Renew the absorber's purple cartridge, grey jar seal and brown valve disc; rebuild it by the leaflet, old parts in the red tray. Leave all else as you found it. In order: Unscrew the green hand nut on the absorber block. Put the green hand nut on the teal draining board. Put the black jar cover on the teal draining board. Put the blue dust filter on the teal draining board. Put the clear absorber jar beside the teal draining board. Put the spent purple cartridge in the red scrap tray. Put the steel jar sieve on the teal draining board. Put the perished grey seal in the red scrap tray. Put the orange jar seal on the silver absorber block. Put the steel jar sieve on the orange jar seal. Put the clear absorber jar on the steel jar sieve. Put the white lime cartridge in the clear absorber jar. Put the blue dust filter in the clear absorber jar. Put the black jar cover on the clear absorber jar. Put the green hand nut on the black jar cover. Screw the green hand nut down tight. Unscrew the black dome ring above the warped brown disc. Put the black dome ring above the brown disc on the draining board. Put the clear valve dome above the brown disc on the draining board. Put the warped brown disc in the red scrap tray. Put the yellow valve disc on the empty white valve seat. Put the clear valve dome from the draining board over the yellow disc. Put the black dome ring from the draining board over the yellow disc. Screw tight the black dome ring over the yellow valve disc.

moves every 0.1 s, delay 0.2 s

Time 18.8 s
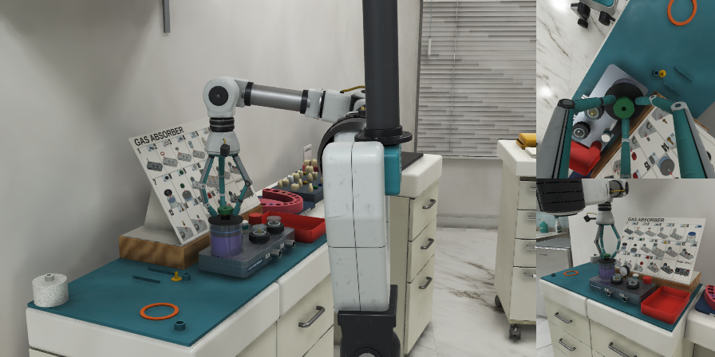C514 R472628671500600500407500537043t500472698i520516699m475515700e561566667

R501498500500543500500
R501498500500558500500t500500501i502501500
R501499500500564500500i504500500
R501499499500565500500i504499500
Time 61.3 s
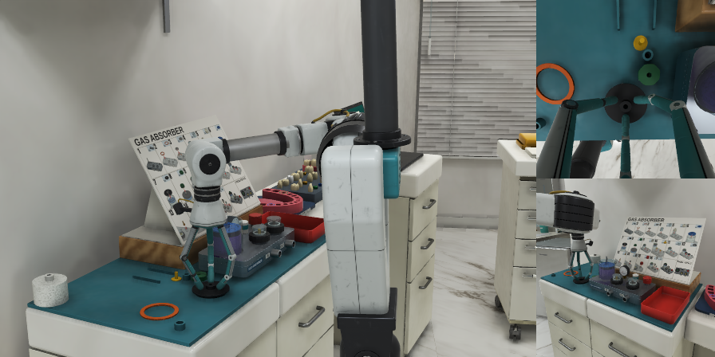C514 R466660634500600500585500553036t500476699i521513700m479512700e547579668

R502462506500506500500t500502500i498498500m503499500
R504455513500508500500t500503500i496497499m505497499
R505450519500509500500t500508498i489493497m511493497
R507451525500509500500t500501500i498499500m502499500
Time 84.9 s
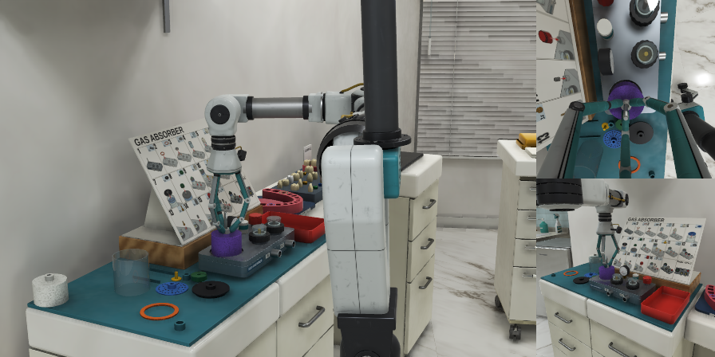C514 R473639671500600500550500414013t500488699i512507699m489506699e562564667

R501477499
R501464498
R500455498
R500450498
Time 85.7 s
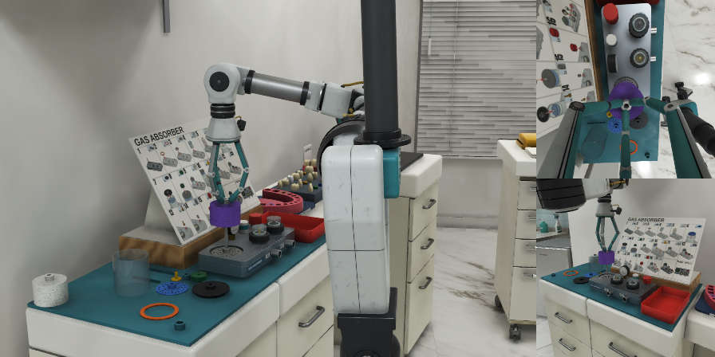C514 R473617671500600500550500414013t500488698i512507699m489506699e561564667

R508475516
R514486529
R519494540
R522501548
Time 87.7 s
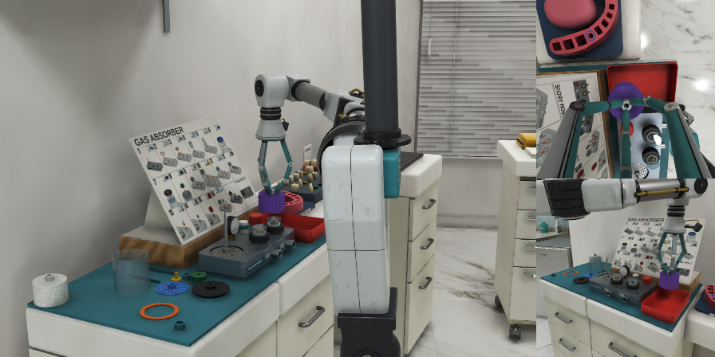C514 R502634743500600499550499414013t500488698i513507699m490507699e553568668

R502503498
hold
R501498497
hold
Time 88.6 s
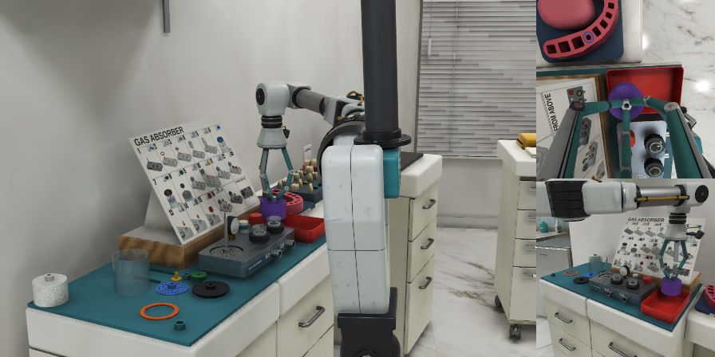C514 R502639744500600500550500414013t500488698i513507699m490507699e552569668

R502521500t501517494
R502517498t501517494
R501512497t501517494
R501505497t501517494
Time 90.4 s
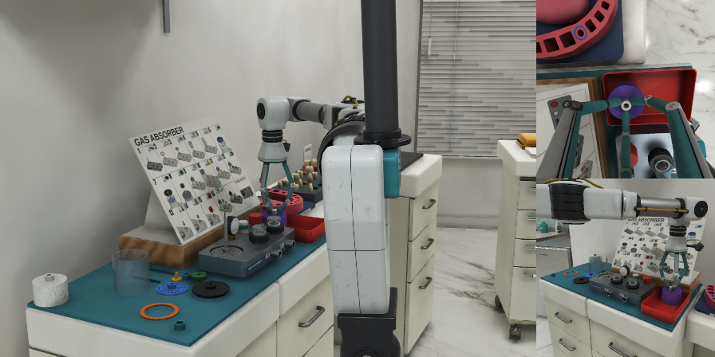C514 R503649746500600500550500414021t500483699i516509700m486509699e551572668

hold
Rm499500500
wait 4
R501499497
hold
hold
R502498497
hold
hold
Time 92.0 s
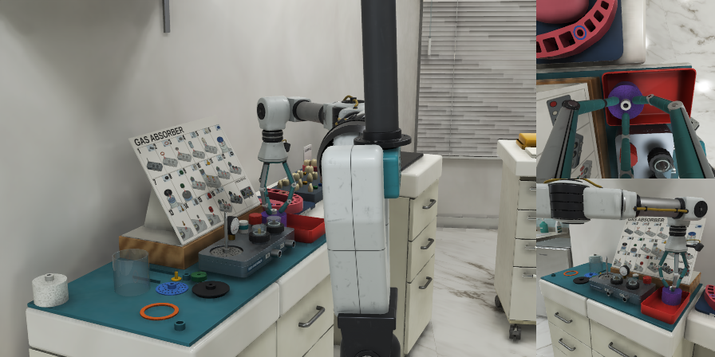C514 R503648745500600500550500414030t500479699i519511700m482511699e551571668

R487472466
R483473455
R480476447
R479478443
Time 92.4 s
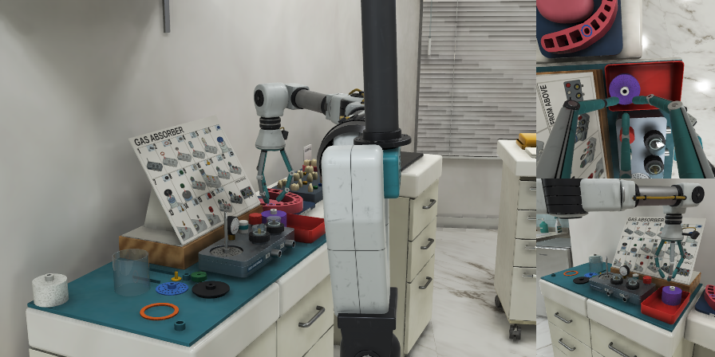C514 R500638740500600500550500414030t500479699i519511700m482511699e557567668

R478480442e513493497
R477482441e509499498
R476483442e504500499
R477485441e501501500
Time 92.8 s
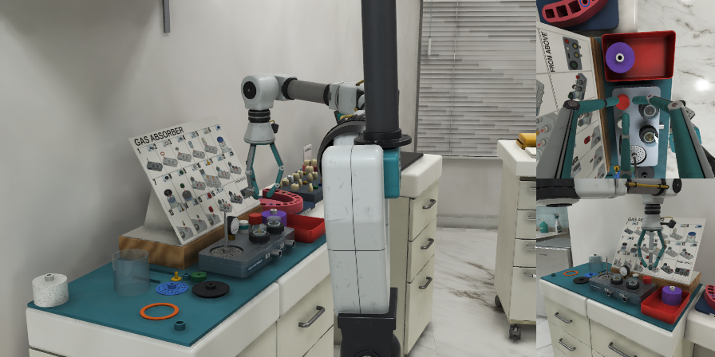C514 R493630720500600501550501414030t500479699i519511700m482511699e566561666

R477486441e497502501
R477487441e493503502
R477489443
R478491445
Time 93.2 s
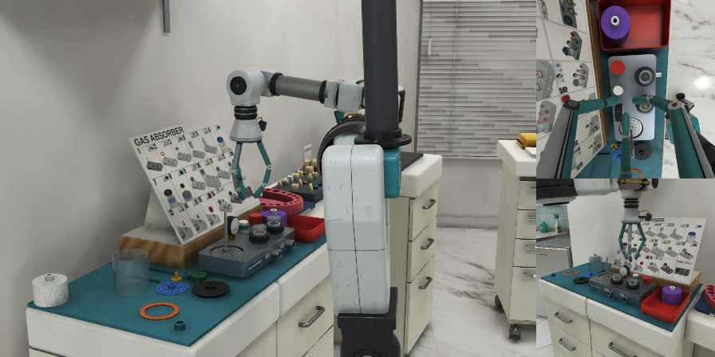C514 R485625699500600501550501414030t500479699i519511700m482511699e568561665

R481494451
R484497458
R488502468
R492506478
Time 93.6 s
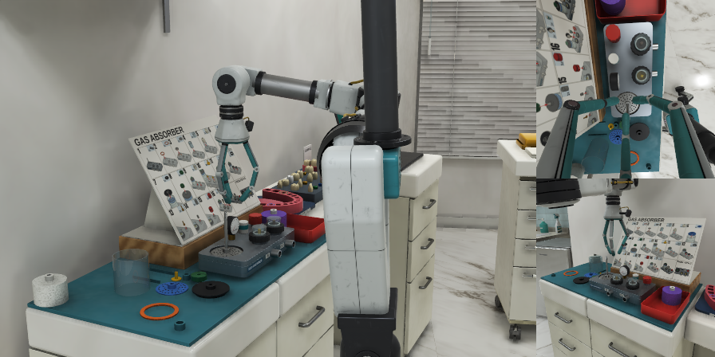C514 R477622680500600501550501414030t500479699i519511700m482511699e564562666

R496512487
R499519494
R501527498
R501533499
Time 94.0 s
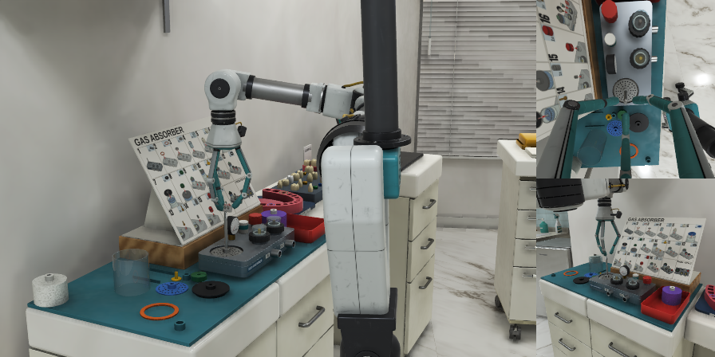C514 R473624671500600500550500414030t500479699i519511700m482511699e561564667

R501534499
R501532498
R501526498
R501519498
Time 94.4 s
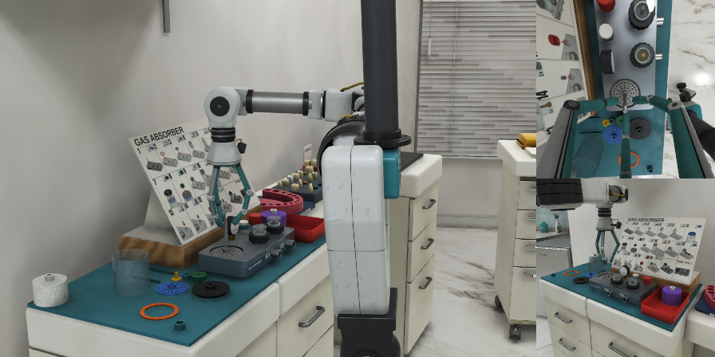C514 R473635671500600500550500414030t500479699i519511700m482511699e562564667

R501510499
hold
hold
hold
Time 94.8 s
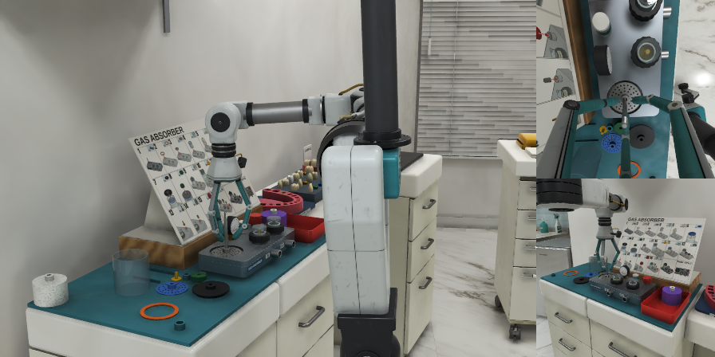C514 R473644670500600500550500414030t500479699i519511700m482511699e562564667

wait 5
R500499499
hold
hold
hold
R500508499
R500516500t500502500i497498500m502499500
R501520500t500504500i495497500m504498500
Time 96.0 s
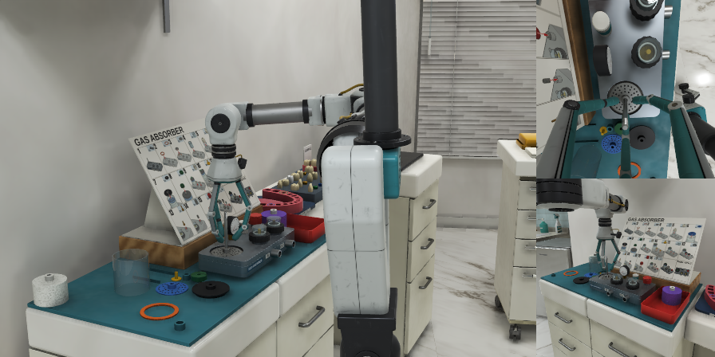C514 R473644671500600500550500414030t500479699i519511700m482511699e562564667

R501516499
R501509498t500504500i495497499m504498500
Rt500504500i495497500m504498500
Rt500504500m504497500
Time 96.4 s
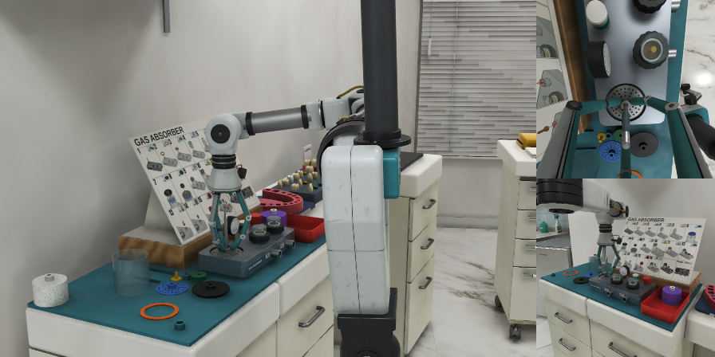C514 R473651671500600500550500414021t500483699i514508700m485509699e561565667

Rt500499500i500501500m504497500
Rt500503499i495497498m504497499
Rt500508497i488493495m510495496
Rt500510497i486492495m511494495
Rm511494495
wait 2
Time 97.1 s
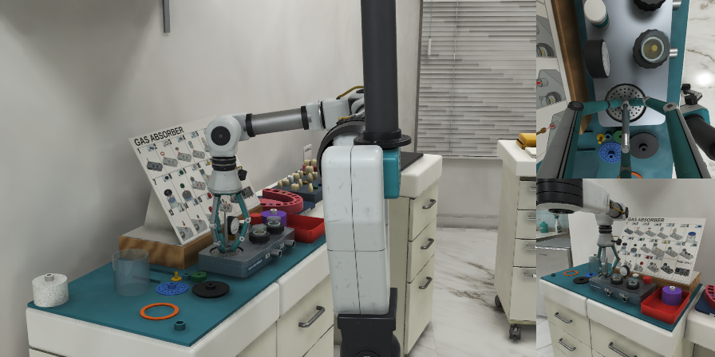C514 R473651671500600500550500414014t500486699i512507700m489507699e561565667

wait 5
R501488499
R500475499
R500461499i488491495
R500454498
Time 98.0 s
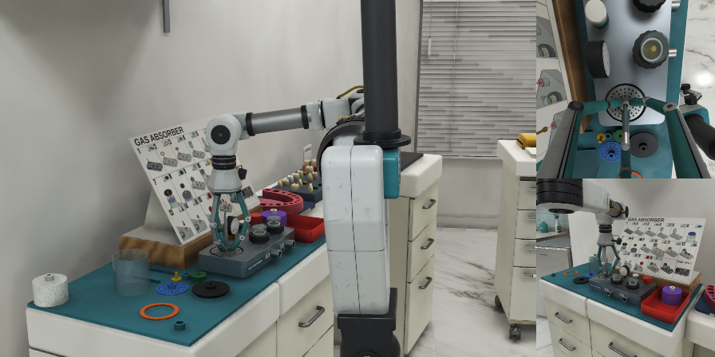C514 R473650671500600500550500414014t500486699i512507700m489507699e561565667

R501450499t500510497i486490494m513493495
R501449499t500511496i484490493m514492494
R501452499t500513496i482489492m516491494
R500457497
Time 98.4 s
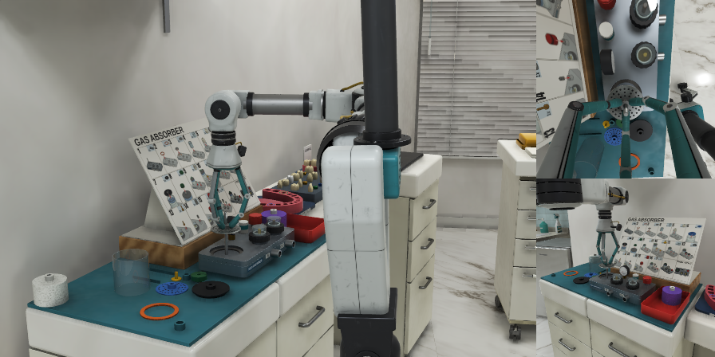C514 R473634671500600500550500414014t500486699i512506700m489507699e562563667

R499468490t500512496
R498479480500501499500
R497493466500502499500
R496503456500502500500
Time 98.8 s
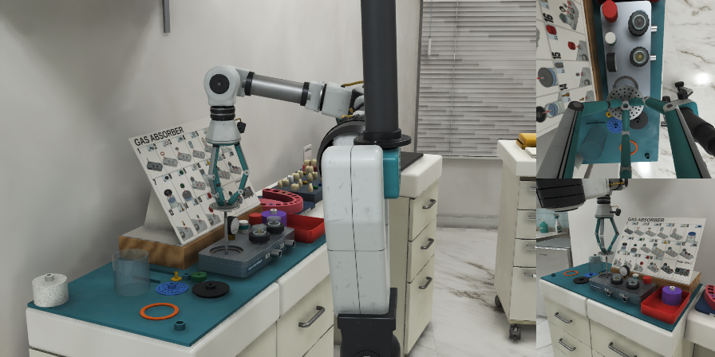C514 R473620669500600500550500414014t500486699i512506700m489507699e561563667

R496512448500502500500
R496517445
R495521444499502500500
R495524445499502500500t500508498i487492495m510495496
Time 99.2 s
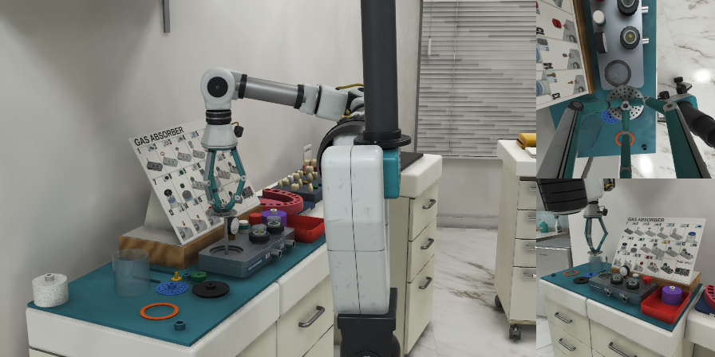C514 R471622654500600501548501412014t500486699i512506700m489507699e558565668

R495527446
R495530448500502500500e478514502
R495532450
R496534452500502500500
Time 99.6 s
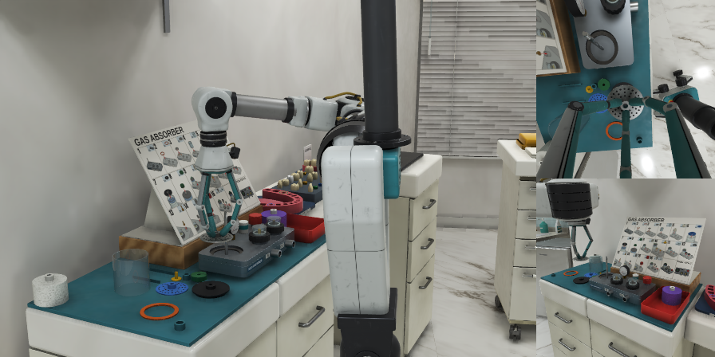C514 R470631634500600500546500411014t500486699i512506700m489507699e551570668

R497537456
R497538462499502500500
R498536471t500509497i487491494m511494496
R499532479499502500500
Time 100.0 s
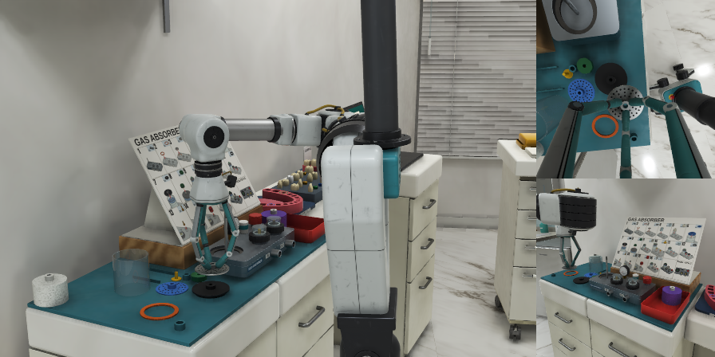C514 R468644618500600501544500410014t500486699i512506700m489507699e541577668

R500528487t500511497i485490494m513493495
R500523493500502501500t500509497i488492495m510494496
R501517497
R501512498
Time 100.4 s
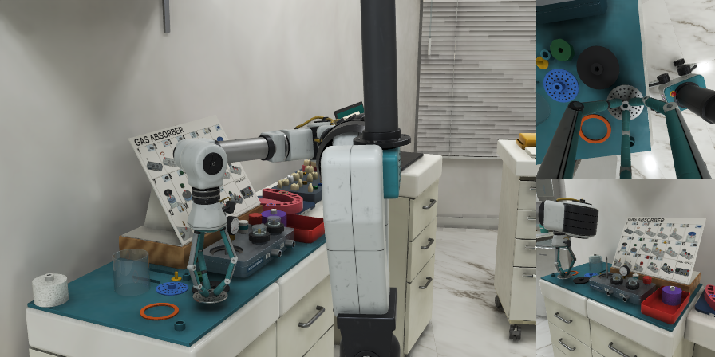C514 R468656611501600500542499409014t500486699i512506699m489507699e536583667

R501508498500500500500
R500505499
R500502499
hold
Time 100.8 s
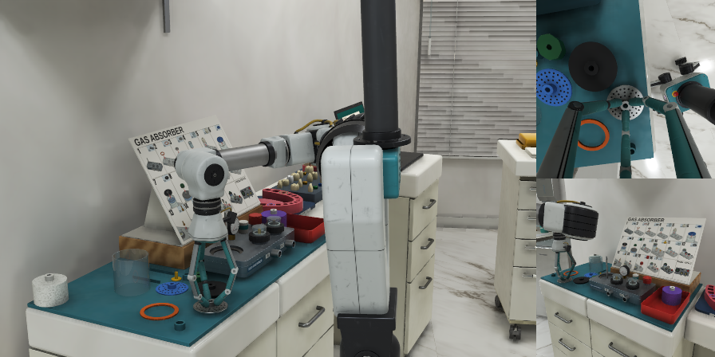C514 R468661611500600500541500409014t500486699i512506699m489507699e536585667

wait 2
Rt500504499i494496498m505497498
Rt500501500i500500501m500500501
Rt500499500i501500500m499500500
Rt500498500i501501500m499501500
Rt500498499i502501499m498501499
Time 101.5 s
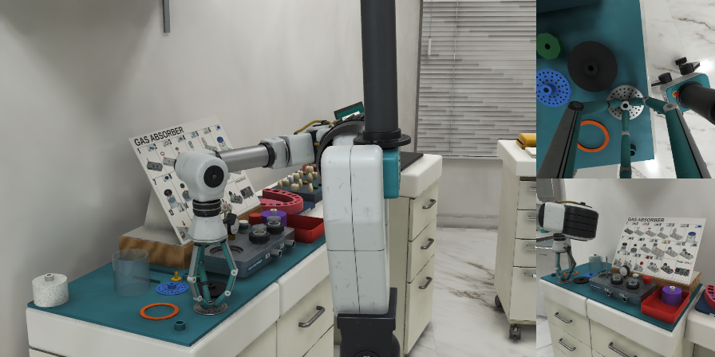C514 R468662611500600500542500409017t500485699i513507700m488507700e536585667

Rt500497500
Ri503502500m496502500
Ri503502500
Rt500499500
Rt500499500i501501500
Rt500499500
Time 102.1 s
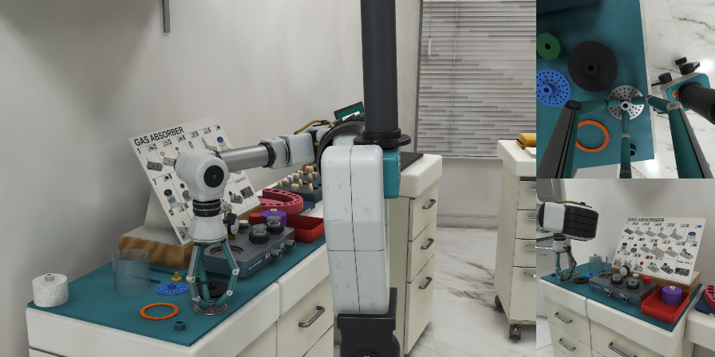C514 R468662611500600500542500409025t500481699i517509700m484510699e536585667

hold
Rm499501500
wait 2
R501491499
R502483499500501500500
R510480501502506502500
R521482503503511503500t500497500i503502500m497501500
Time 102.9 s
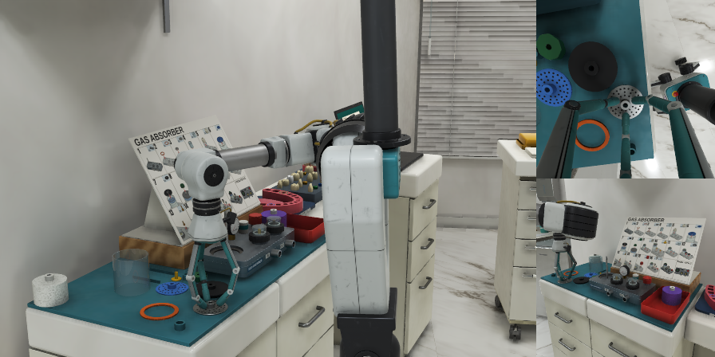C514 R468660611500600500541500409028t500480699i517510700m482511699e536585667

R530483509503514503500t500491500i508505500m493504500
R533482516503516504500t500486500i512507500m488507500
R530480526503516504500t500484500i514508500m486508500
R524480534503516504500t500483500i515509500m485509500
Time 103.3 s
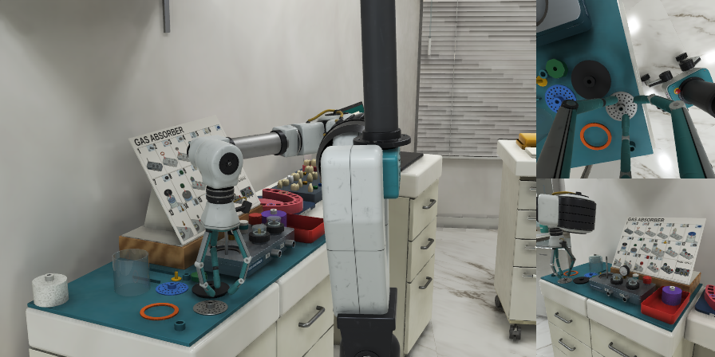C514 R475654614497600503529504404040t500474699i523513700m478513699e543579668

R516481540503516504500t500483500i515509500m485509500
R508484544502516504500t500483500i515509500m485509500e544468490
R500487546502516505500t500483500i515509500m485509500e532476489
R494490547502516505500t500483500i515509500m485509500e525484492
